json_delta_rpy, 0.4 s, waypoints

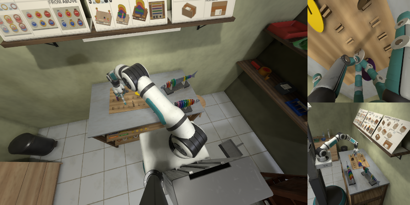R 637 338 76, 0 0 -100, 6 100 0, 4, tips 0 -9 147, 113 -37 129, 7 8 148, -7 8 148, -111 -36 131. Base. Head -14 59. Camera 9 173 896, 50 -13 -86, -24 -97 0

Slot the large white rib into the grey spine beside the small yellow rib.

{"arm": {"position": {"x": -0.6, "y": -0.2, "z": 10.1}, "grip": 0.00, "thumb": {"thumb_x": 0.0, "thumb_y": 6.0, "thumb_z": -4.0}, "index": {"index_x": -5.6, "index_y": 2.1, "index_z": 5.1}, "middle": {"middle_x": -5.3, "middle_y": -5.9, "middle_z": -4.6}, "ring": {"ring_x": 5.3, "ring_y": -5.9, "ring_z": -4.6}, "little": {"little_x": 3.6, "little_y": 1.0, "little_z": 3.1}}, "base": {"forward": -0.1, "left": 0.2, "turn_left": 0.0}}
